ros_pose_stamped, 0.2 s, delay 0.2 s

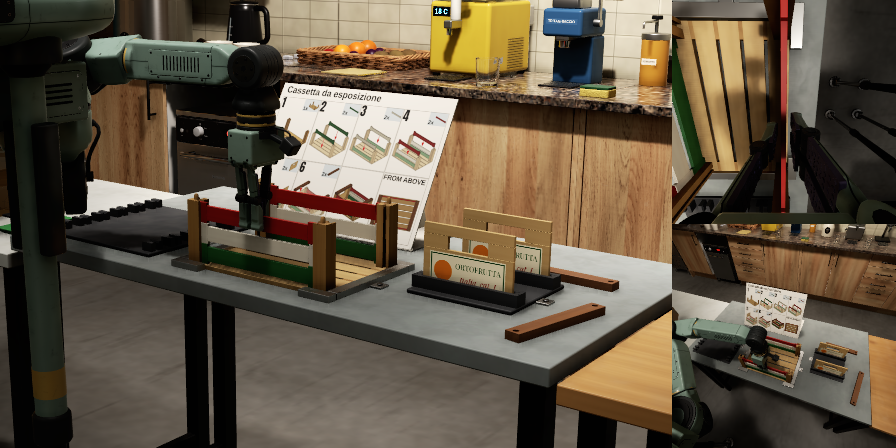R 553 -113 99, 0 0 -100, -100 -2 0, 16. Base. Camera -775 -1318 522, 77 60 -24, 62 -79 1
pose: {position: {x: 0.5530, y: -0.1132, z: 0.0992}, orientation: {x: 0.714, y: -0.701, z: 0.000, w: 0.000}}
gripper: {position: 0.0160}
base: {forward: 0.0000, left: 0.0000, turn_left: 0.000}

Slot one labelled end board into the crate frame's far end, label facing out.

pose: {position: {x: 0.5532, y: -0.1133, z: 0.1228}, orientation: {x: 0.714, y: -0.701, z: 0.000, w: 0.000}}
gripper: {position: 0.0300}
base: {forward: 0.0000, left: 0.0001, turn_left: 0.000}
